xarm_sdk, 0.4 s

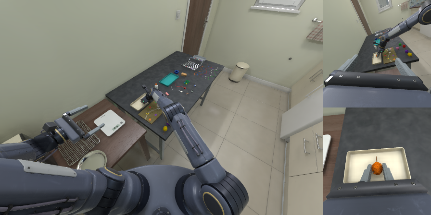R 711 184 38, 39 52 -76, 81 -59 1, 31. L 334 337 318, 83 -50 -24, -55 -71 -43, 110. Camera 50 4 741, 64 2 -77, 3 -100 0
right.set_servo_cartesian([711.0, 183.9, 37.8, 179.4, -40.2, 54.3])
right.set_gripper_position(240)
left.set_servo_cartesian([334.1, 337.2, 317.9, -118.7, -60.7, -95.6])
left.set_gripper_position(850)

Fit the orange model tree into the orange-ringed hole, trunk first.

right.set_servo_cartesian([687.8, 175.3, 69.8, 162.4, -35.5, 83.3])
right.set_gripper_position(203)
left.set_servo_cartesian([334.2, 337.2, 317.9, -118.6, -60.6, -95.7])
